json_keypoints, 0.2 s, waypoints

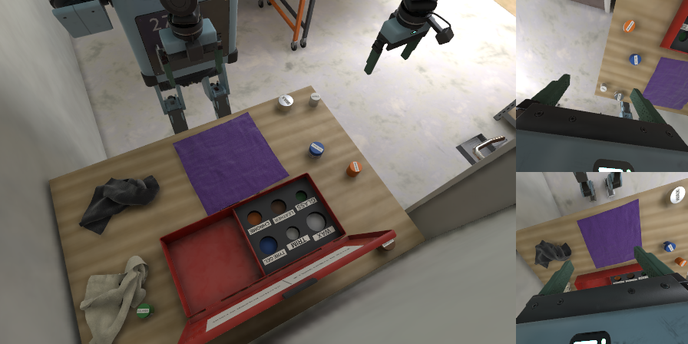R 298 -45 1162, -1 0 -100, 0 100 0, 110. L 450 430 1166, -2 5 -100, 3 -100 -5, 110. Base. Camera 837 -153 1690, -39 23 -89, 42 91 5
{"right": {"points": [299.6, -44.7, 1281.6, 298.4, -109.9, 1161.8, 298.5, 20.1, 1161.5]}, "left": {"points": [452.3, 423.8, 1285.7, 452.1, 365.0, 1162.6, 448.8, 494.8, 1169.2]}, "base": [0.0, 0.0, 0.000]}

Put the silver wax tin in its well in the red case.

{"right": {"points": [299.6, -44.6, 1281.7, 298.4, -109.8, 1161.8, 298.5, 20.2, 1161.5]}, "left": {"points": [425.7, 456.8, 1267.2, 424.9, 403.6, 1141.6, 419.4, 532.9, 1154.1]}}
